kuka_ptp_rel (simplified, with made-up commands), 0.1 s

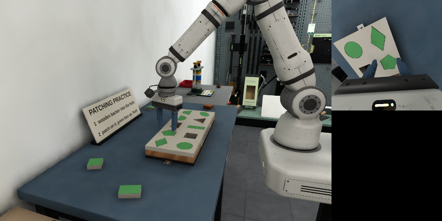R joints -10 22 114 0 43 -58, 523 79 88, 1 0 -100, 93 -37 1, 56. Torso joints 572. Base. Camera 294 863 420, 27 -91 -32, -96 -28 -1

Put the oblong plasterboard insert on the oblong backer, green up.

PTP_REL {A1 -2.62, A2 0.96, A3 -1.63, A4 0.25, A5 0.80, A6 6.42}
